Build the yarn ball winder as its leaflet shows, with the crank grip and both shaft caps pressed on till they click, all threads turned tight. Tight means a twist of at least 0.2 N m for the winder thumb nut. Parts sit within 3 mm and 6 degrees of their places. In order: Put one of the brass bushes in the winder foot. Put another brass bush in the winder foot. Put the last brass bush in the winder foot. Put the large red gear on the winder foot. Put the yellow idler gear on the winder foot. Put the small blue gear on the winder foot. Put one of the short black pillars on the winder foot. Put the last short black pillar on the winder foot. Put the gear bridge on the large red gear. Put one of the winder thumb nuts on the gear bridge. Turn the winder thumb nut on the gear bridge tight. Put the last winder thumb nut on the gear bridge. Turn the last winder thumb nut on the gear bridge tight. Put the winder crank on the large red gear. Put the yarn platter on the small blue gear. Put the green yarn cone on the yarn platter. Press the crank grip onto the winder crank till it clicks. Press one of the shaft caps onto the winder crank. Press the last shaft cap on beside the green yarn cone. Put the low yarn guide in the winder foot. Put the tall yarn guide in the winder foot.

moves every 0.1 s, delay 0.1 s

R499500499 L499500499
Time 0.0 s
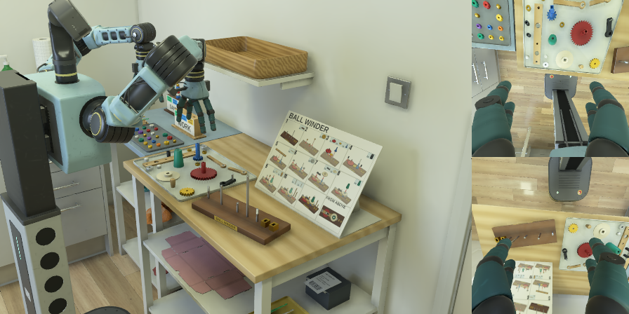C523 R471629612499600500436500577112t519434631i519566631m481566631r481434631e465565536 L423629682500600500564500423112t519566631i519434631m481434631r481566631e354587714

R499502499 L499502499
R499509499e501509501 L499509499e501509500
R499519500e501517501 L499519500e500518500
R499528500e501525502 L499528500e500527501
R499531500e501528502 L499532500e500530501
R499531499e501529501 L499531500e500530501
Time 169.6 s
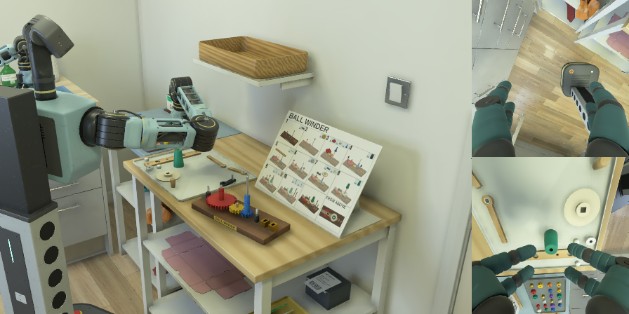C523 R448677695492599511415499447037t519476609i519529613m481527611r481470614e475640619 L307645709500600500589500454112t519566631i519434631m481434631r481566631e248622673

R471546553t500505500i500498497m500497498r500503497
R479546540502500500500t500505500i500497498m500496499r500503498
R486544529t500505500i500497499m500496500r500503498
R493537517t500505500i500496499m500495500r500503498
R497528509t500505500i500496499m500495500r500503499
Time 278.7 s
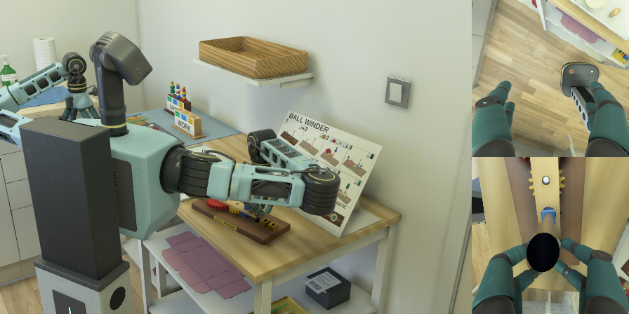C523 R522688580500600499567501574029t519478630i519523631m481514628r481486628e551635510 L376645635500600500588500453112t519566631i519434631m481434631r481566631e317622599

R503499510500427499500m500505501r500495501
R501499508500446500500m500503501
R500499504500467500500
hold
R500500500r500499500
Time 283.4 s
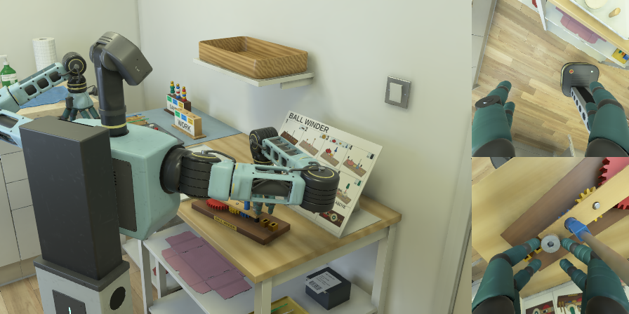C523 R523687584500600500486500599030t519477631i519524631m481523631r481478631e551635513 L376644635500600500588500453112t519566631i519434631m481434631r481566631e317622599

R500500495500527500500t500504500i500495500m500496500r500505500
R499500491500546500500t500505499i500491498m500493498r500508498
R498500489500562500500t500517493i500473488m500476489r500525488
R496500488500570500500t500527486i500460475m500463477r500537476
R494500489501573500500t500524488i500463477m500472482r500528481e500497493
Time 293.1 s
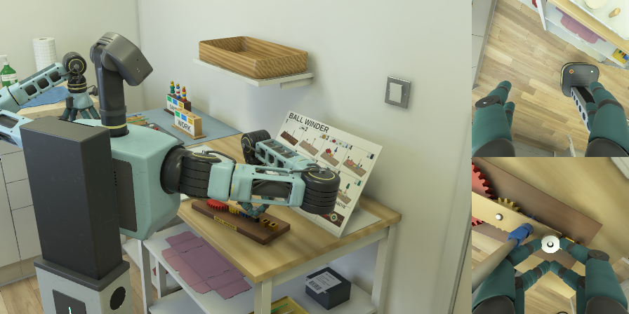C523 R518688579500600499596500471021t518481630i519519631m481505626r481494626e551636511 L376645635500600500588500453112t519566631i519434631m481434631r481566631e317623599

R503499498500475500500t500497500i500503500m500503500r500497500
R507499498500455500500t500497500i500503500m500503500r500497500
R510499499500438500500
R512500501500429500500t500501500
R511500504500426500500t500501500m500504501r500496501
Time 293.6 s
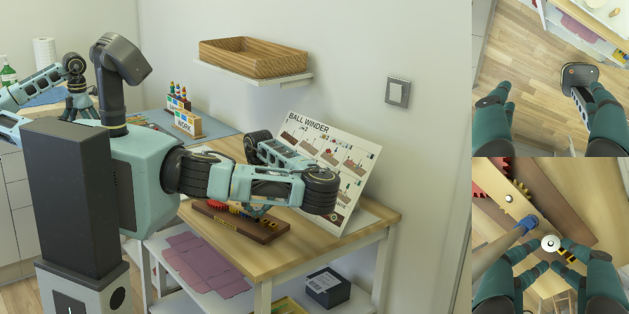C523 R520688579500600499597500524028t518478630i519523631m481509627r481490627e551635510 L376644635500600500588500453112t519566631i519434631m481434631r481566631e317623599

R510500506500424500500t500500501m500510503r500492503
R508499507500424499500m500510503r500491503
R507499509500424499500m500508502r500493502e500498509
R505499510500424499500t500499500m500506502r500494502
R503500510500427499500m500505501
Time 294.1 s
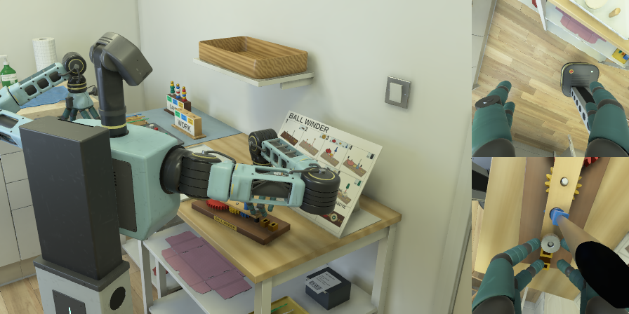C523 R523688582500600500534500594029t518478631i519523631m481519630r481481630e551635511 L376644635500600500588500453112t519566631i519434631m481434631r481566631e317622599

R501500507500446500500r500497501
R500500504500467500500m500502501r500498500
hold
Rr500499500
hold
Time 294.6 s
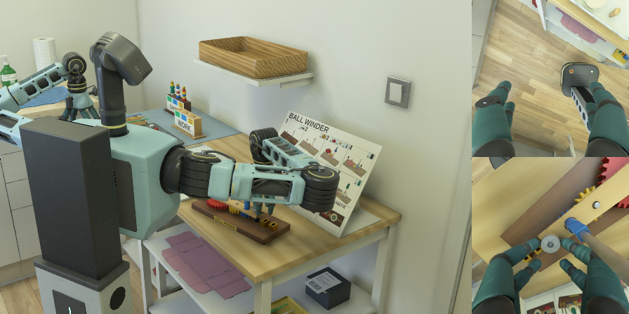C523 R523688584500600500487500599029t518477631i519523631m481523631r481478631e551635513 L376645635500600500588500453112t519566631i519434631m481434631r481566631e317622599

hold
R500499499500503500500t500505500i500495500m500495500r500504500
R500499498500509500500
R500499495500527500500t500505500i500495500m500495500r500504500
R499500491500546500500t500506498i500491497m500492497r500508498
R498500489500562500500t500518492i500473487m500475488r500525489
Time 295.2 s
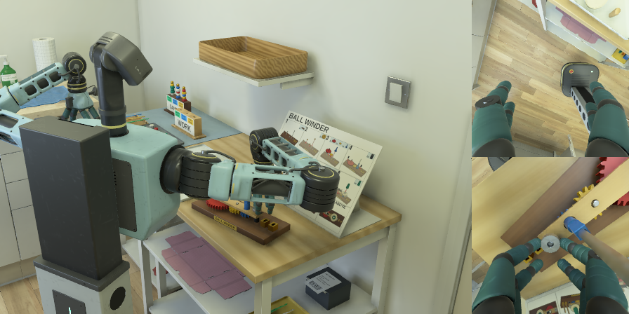C523 R523688584500600500494500600024t518480631i519521632m481518631r481481631e551635513 L376644635500600500588500453112t519566631i519434631m481434631r481566631e317622599

R496500488500570500500t500527486i500460476m500464477r500536478
R494500489500573500500t500523489i500464480m500474485r500525485
R492499490501575500500t500519491i500469483m500485491r500515491
R490499492501575500500t500517493i500471486m500488493r500512493e500497498
R489499494501575501500t500515494i500473488m500489495r500510495
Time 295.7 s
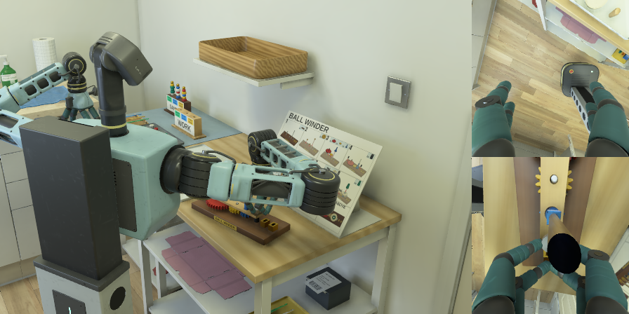C523 R522688580500600499572500570020t518482630i519519631m481505626r481494626e551636510 L376644635500600500588500453112t519566631i519434631m481434631r481566631e317622599

R489499496501575501500i500474488m500490495r500510495
R489499498500571501500t501514495i500475489m500491496r500509496
R491499499500553501500i500476490m500492496r500508496
R495499499500532500500t500514495i500477490
Rt500513495m500493496r500507496
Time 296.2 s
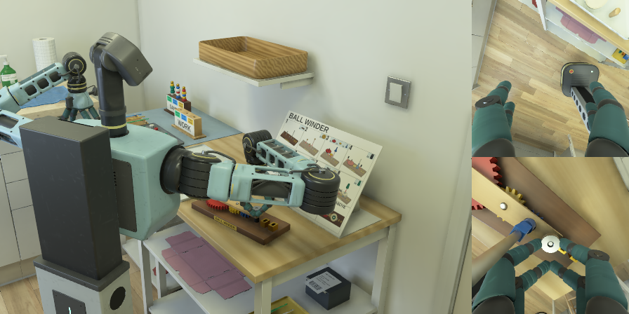C523 R518688579500600499598500479021t519482630i519519631m481505626r481494627e551636511 L376644635500600500588500453112t519566631i519434631m481434631r481566631e317623599

Ri500478491m500493497
Rm500494497r500506497
hold
Rt500510497i500483494m500495498r500505498
Rt500503499i500494498m500498499r500502499
R501499498500495500500t500499500i500501500m500501500r500499500
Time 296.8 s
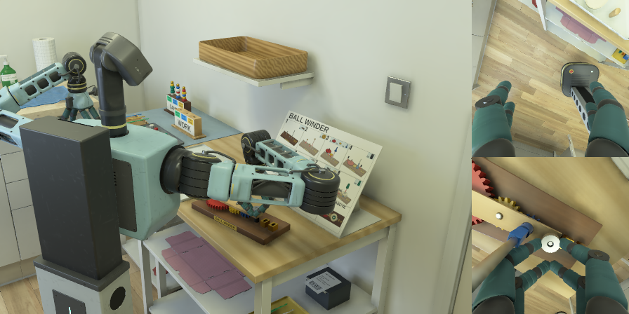C523 R518688579500600499596500472022t519481631i519520631m481505627r481493627e551636511 L376645635500600500588500453112t519566631i519434631m481434631r481566631e317623599

R504499498500477500500t500497500i500503500m500503500r500497500
R507499498500455500500t500497500i500504500m500504500r500496500
R510500500500438500500r500497500
R511500501500429500500i500501500m500507501r500495501
R511500504500426500500m500510503r500492503
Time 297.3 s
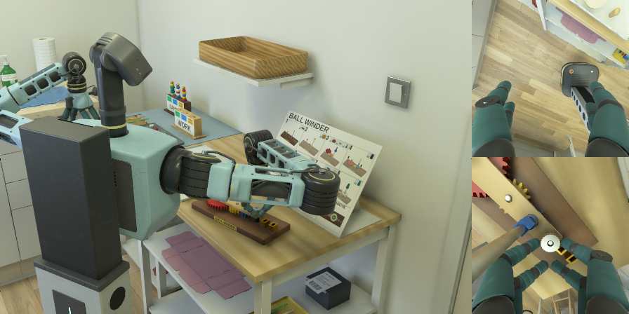C523 R520688579500600499599500515030t519478631i519524631m481509627r481489627e551635510 L376644635500600500588500453112t519566631i519434631m481434631r481566631e317623599

R510500505500424500500m500510503r500491503
R508500507500424500500m500508503r500492503e500498506
R506499509500424499500m500506502r500494502e500498509
R504499510500424499500e500498511
R503499510500427499500
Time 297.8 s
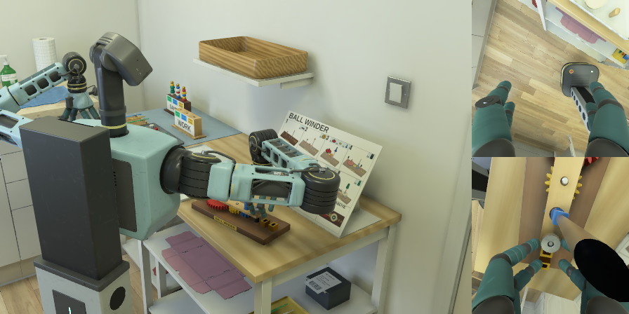C523 R523688582500600500543500591030t519477631i519523631m481521630r481479631e551635511 L376644635500600500588500453112t519566631i519434631m481434631r481566631e317623599

R502500508500446500500
R501500504500467500500r500499500
hold
hold
hold
